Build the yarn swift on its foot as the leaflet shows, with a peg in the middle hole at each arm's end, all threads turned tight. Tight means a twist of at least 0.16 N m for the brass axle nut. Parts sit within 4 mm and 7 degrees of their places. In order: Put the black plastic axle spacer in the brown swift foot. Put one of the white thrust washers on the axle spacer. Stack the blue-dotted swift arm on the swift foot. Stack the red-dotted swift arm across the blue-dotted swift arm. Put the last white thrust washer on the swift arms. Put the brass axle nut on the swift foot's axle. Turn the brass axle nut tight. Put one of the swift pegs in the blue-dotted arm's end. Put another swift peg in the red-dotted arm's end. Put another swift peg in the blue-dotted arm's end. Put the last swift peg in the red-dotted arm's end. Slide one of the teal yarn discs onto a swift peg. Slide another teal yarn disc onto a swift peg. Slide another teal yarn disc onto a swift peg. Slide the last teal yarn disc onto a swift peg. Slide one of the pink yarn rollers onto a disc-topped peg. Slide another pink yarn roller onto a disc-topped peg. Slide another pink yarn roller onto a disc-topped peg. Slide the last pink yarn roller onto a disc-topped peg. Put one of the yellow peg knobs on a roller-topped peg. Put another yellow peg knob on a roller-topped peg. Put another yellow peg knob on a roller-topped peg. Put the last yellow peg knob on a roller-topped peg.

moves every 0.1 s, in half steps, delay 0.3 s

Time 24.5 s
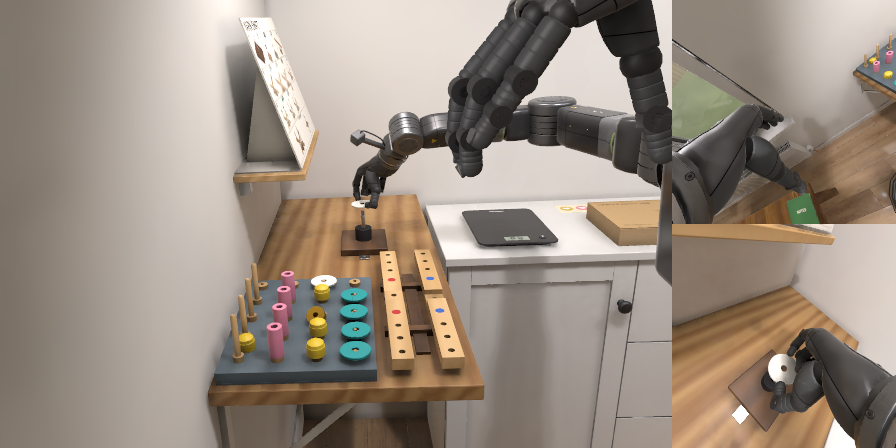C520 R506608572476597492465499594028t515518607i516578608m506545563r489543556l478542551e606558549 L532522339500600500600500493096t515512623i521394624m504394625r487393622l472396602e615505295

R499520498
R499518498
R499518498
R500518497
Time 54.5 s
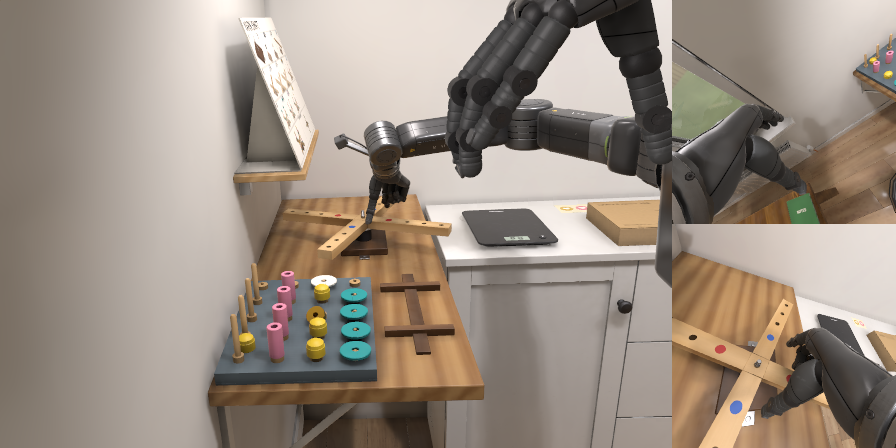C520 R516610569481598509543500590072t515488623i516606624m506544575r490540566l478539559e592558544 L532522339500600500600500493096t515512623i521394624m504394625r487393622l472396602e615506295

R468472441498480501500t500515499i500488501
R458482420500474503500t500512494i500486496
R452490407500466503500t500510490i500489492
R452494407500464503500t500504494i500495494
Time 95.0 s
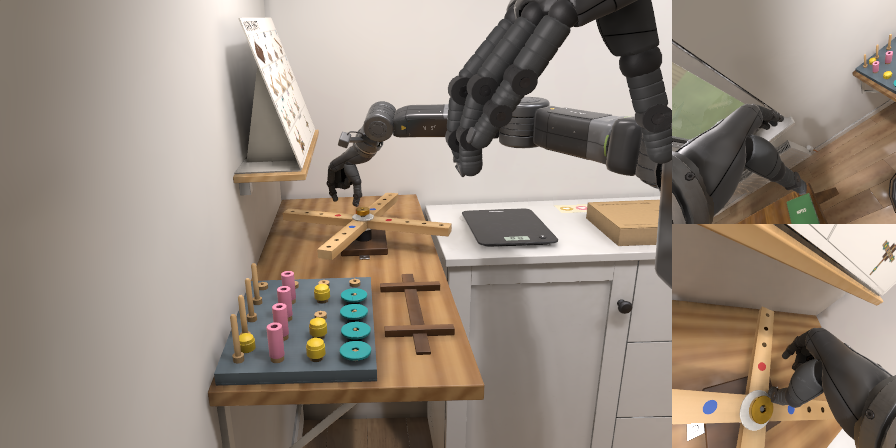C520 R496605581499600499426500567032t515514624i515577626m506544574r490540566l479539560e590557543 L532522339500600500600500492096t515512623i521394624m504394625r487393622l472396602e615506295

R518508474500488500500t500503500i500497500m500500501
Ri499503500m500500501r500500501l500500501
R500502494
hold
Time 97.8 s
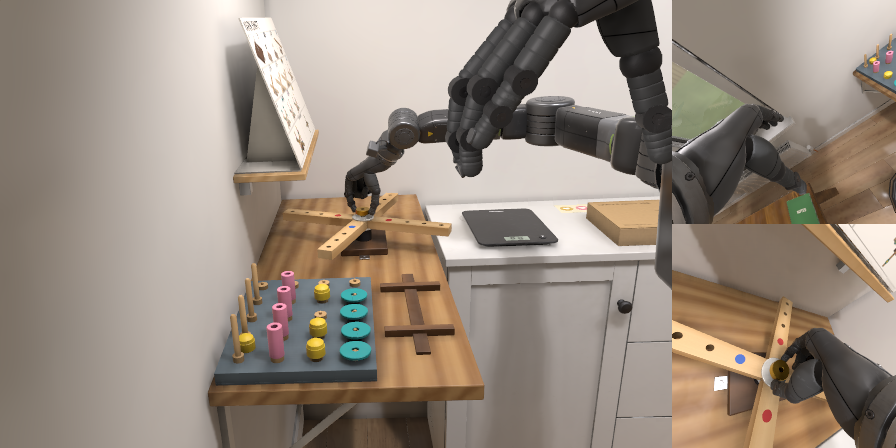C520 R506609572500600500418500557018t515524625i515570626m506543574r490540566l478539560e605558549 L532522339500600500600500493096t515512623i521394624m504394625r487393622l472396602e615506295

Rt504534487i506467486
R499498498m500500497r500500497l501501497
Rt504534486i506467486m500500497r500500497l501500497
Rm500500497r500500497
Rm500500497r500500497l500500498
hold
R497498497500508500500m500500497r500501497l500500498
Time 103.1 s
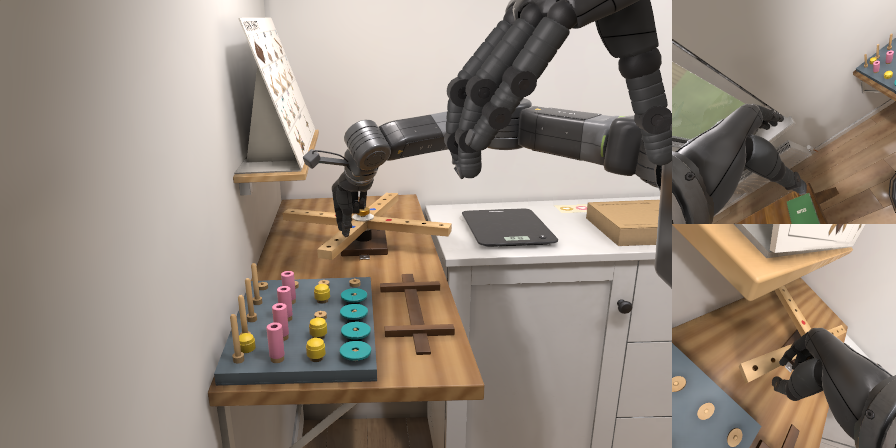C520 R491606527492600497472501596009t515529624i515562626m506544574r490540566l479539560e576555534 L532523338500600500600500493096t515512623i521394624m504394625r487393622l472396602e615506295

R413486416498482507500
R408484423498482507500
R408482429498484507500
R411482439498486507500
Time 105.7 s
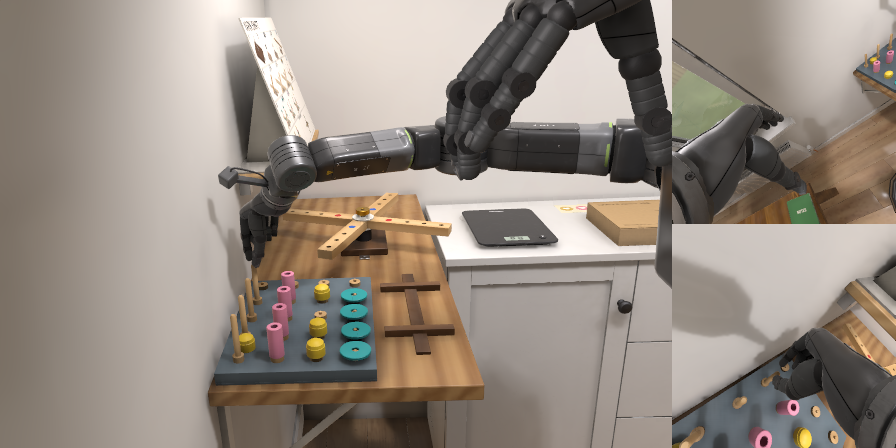C520 R453606493485599491450500587008t515530624i515562625m506544575r490540566l479539560e549558498 L532523338500600500600500493096t515512623i521394624m504394625r487393622l472396602e615506295

Rt500504500i500497500
Rt500504500i501497500
Rt500504500
Rt500501500i499500500
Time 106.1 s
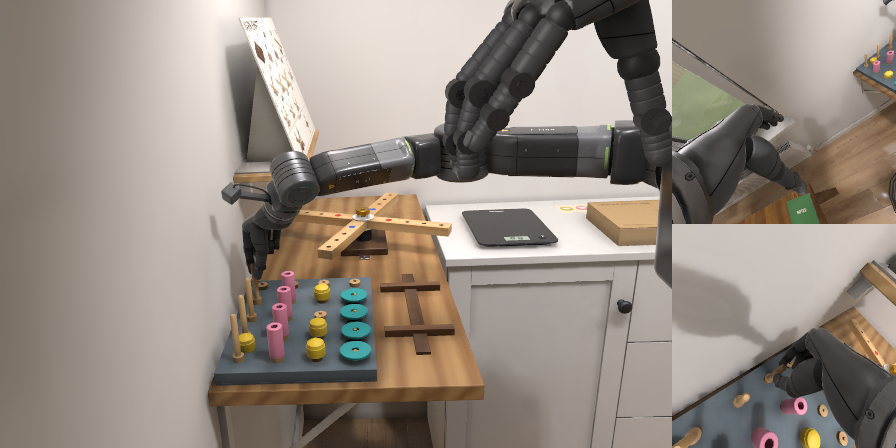C520 R453610493485599491450500587002t515535624i516559625m506544575r490540566l479539560e549560498 L531523338500600500600500493096t515512623i521394624m504394625r487393622l472396602e615506295

Rt500504498i500496498m500500498r500500499l500500499
R503492500t500508497i501491497m500500497r500500497l500500497
R503476500t501510496i502490496m500500497
R503462503m500500497r500500497l501500497
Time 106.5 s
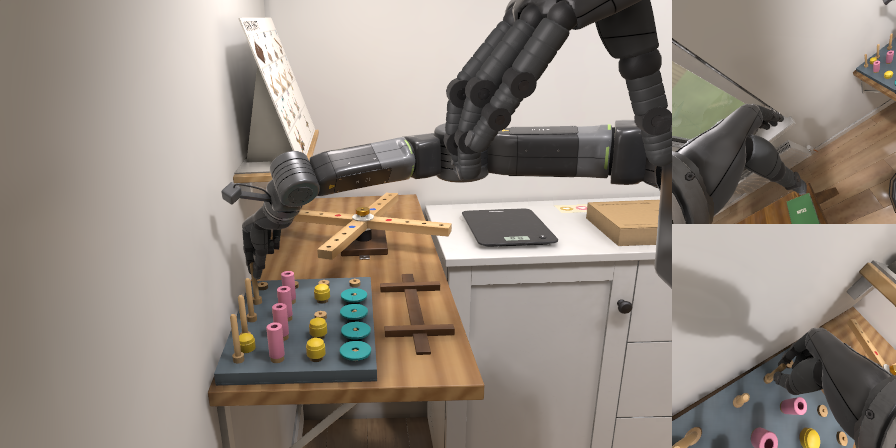C520 R453610493485599491450500587000t515536625i516559625m506544575r490540566l479539560e549560498 L532523338500600500600500493096t515512623i521394624m504394625r487393622l472396602e615506295

R503454503t501510497i501491497m500500497r500500497l501501497
R510450502m500500497
R518434503m500500497r500500497l500500498
R541426508500502500500m500500497r500501497l500500498
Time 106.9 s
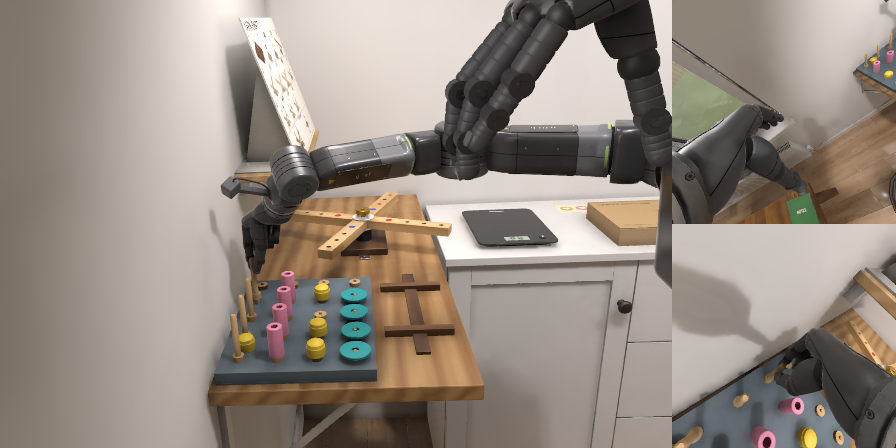C520 R453607493485598491450500587000t515537624i516557624m506544572r490540563l479539557e549558498 L531523338500600500600500493096t515512623i521394624m504394625r487393622l472396602e615506295

R570424517
R594434527500504500500m500500497r500501498l500501498
R607446540500506500500
R611462550500506500500m500500497r500501498
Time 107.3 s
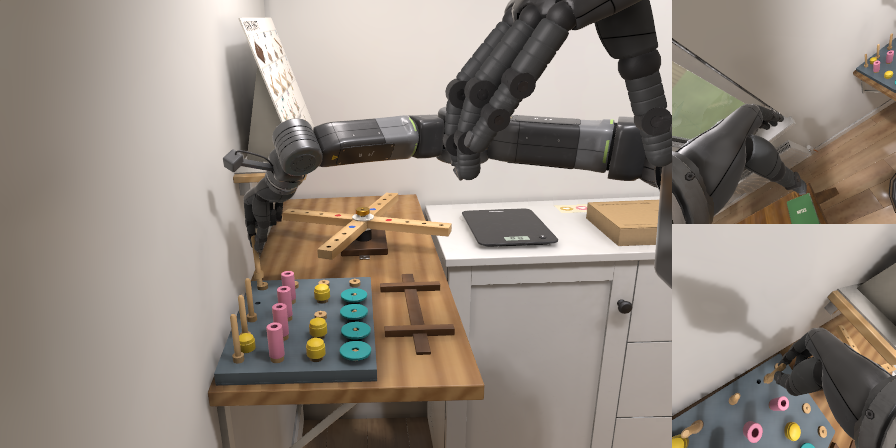C520 R456595494485599492450500587000t515538624i516557625m506544568r490540559l479539554e551552503 L531523338500600500600500493096t515512623i521394624m504394625r487393622l472396602e615506295

R609472560500506500500
R605482568499506498500m500501498r499501499l500501499
R600488575499506498500
R594494583500506497500
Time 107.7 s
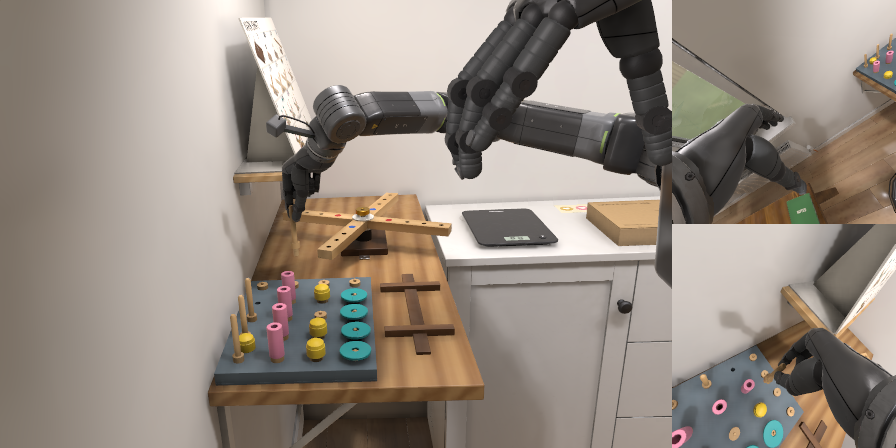C520 R478584502484598493454499589000t515538624i516557625m506544564r490542557l479540552e567547526 L532523338500600500600500493096t515512623i521394624m504394625r487393622l472396602e615506295

R588496591502508499500
R580498597502508499500
R573500601500508500500
R565502607500508500500
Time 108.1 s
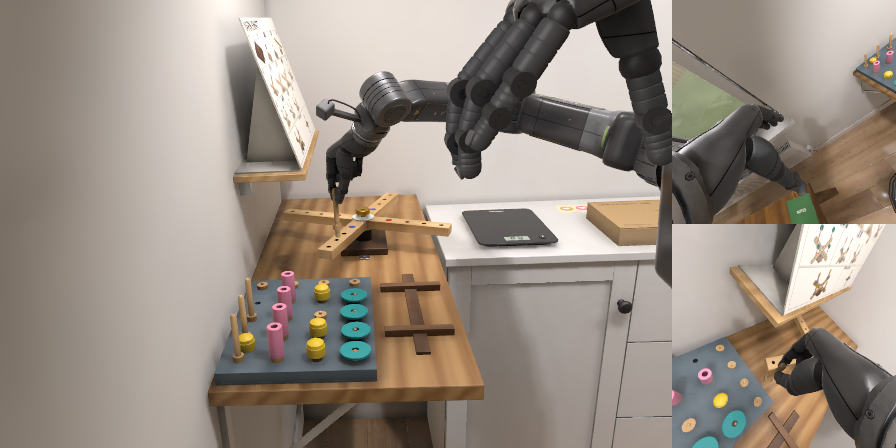C520 R495582515483598493457499590000t515538624i516557625m506545563r490542556l478541551e580547537 L532523338500600500600500493096t515512623i521394624m504394625r487393622l472396602e615506295

R555504608500506500500
R549506613502506499500
R543506616502508499500
R536506616502508499500
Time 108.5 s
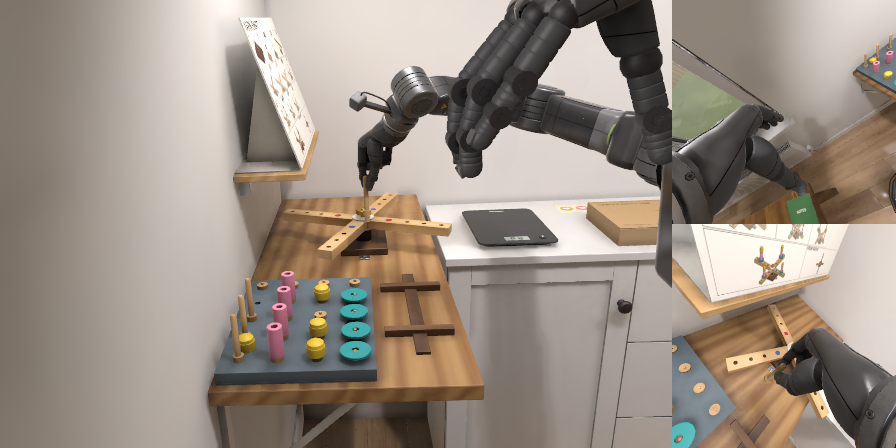C520 R511582537483598495462498593000t515538624i516557625m506545563r490542556l478541551e602551548 L532522339500600500600500493096t515512623i521394624m504394625r487393622l472396602e615506295

R529508617500508500500
R523508620500506500500
R517508619501506502500
R513510620503506500500
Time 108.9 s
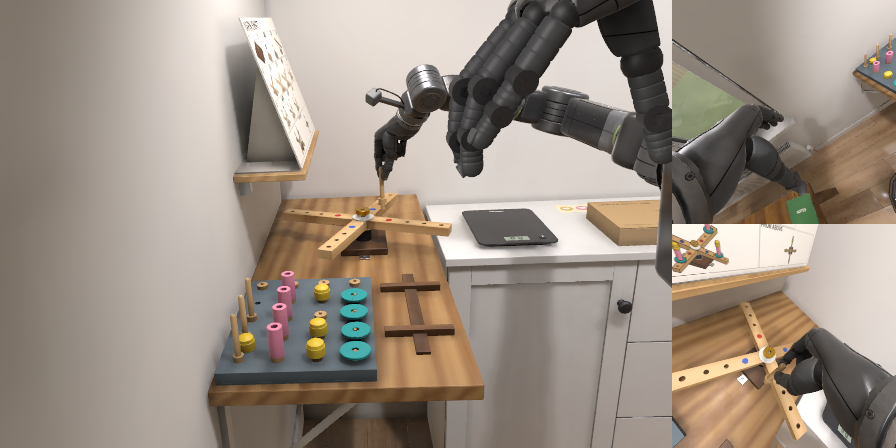C520 R518583557483598496466498594000t515538624i516557625m506545563r490542556l478541551e611553550 L532522339500600500600500493096t515512623i521394624m504394625r487393622l472396602e615506295

R507512620503506500500e494494500
R502512614
R497510602501504502500
R496514582t502509497r500501499
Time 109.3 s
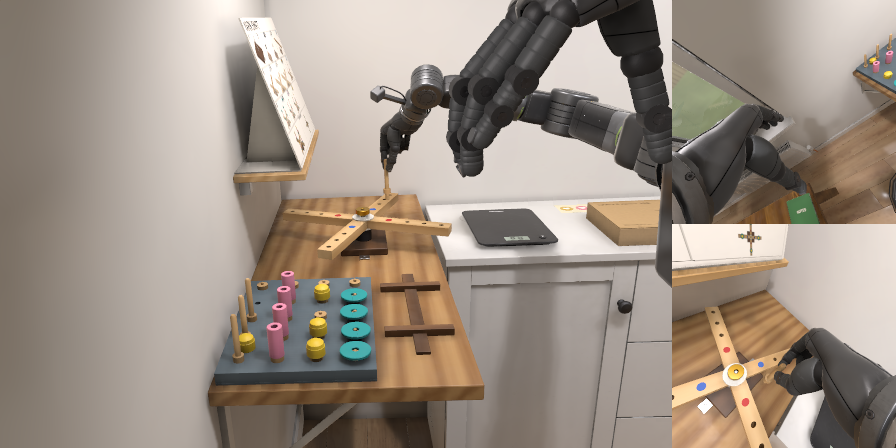C520 R523586585483599497471498596000t515538624i516557625m506545563r490542556l478541551e615555551 L532522339500600500600500493096t515512623i521394624m504394625r487393622l472396602e615506295

R493514556
R493512532503502500500
hold
hold
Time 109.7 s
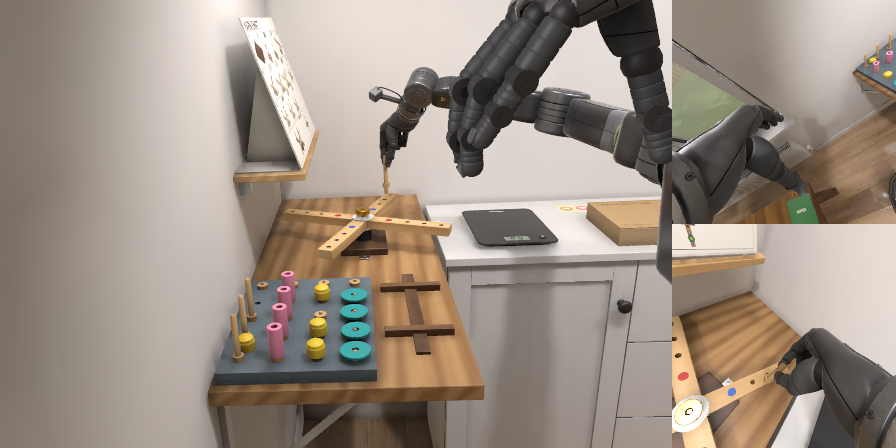C520 R523589604483598497473498596000t515538624i516557625m506545563r490543556l478541551e609554550 L532522339500600500600500493096t515512623i521394624m504394625r487393622l472396602e615505295

R500496497
hold
R500498497
R500500494503500500500
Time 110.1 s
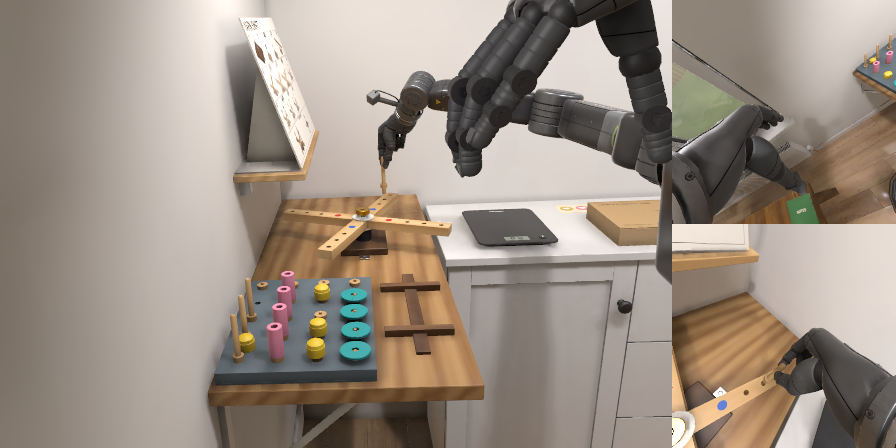C520 R522590607483598498473498596000t516538624i516557625m506545563r490543556l478541551e608554550 L532522339500600500600500493096t515512623i521394624m504394625r487393622l472396602e615505295

R502504490504500502500
R502506493
R502510496
R500514497
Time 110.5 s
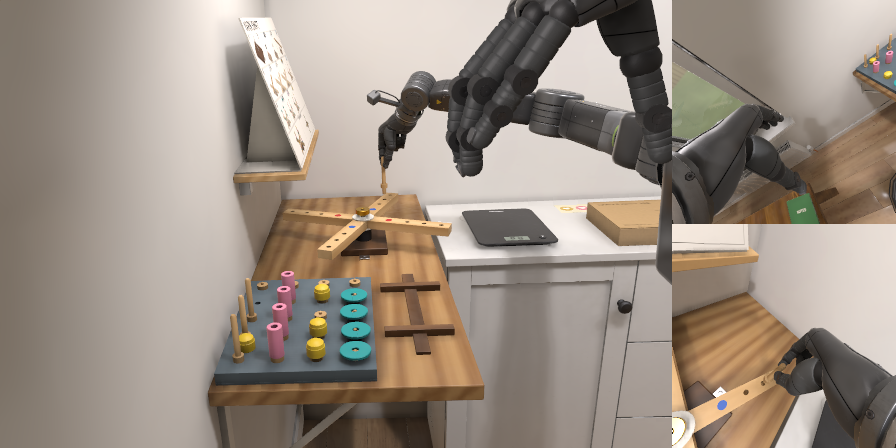C520 R522590607483598499473496596000t516538624i516557625m506545563r490543556l478541551e609554550 L532522339500600500600500493096t515512623i521394624m504394625r487393622l472396602e615505295

R500518497
R499520498
R499518498
R499510498
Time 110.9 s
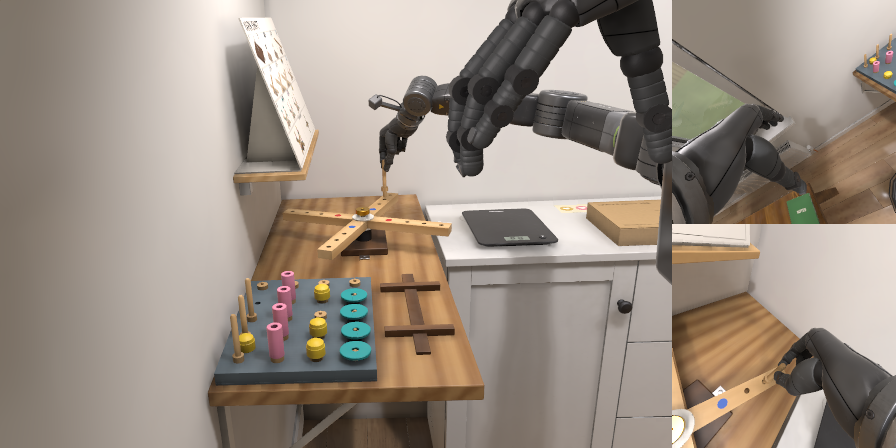C520 R523593606482598500473495596000t516538624i516557625m506545563r490543556l478541551e610555550 L532522339500600500600500493096t515512623i521394624m504394625r487393622l472396602e615505295

R500502497
hold
hold
hold
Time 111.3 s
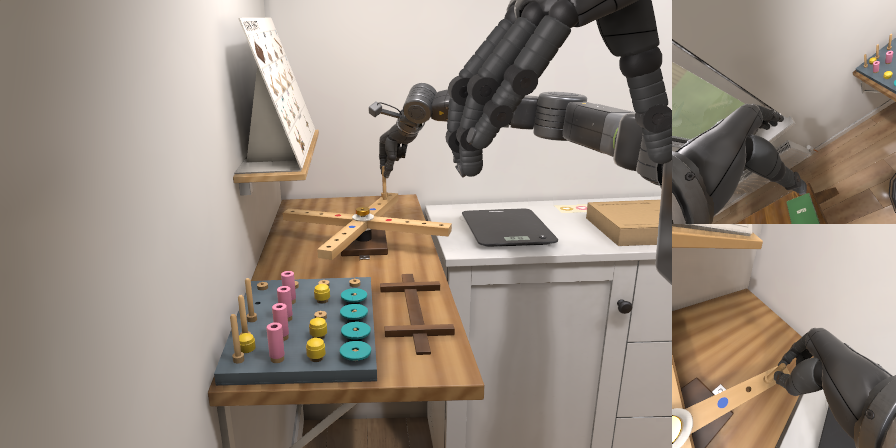C520 R523596606482598500473496596000t516538624i516557625m506545563r490543556l478541551e610556550 L532522339500600500600500493096t515512623i521394624m504394625r487393622l472396602e615505295

hold
hold
R496496495
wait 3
R500502497t501507498i501493498
R500506497t500502499i500498499
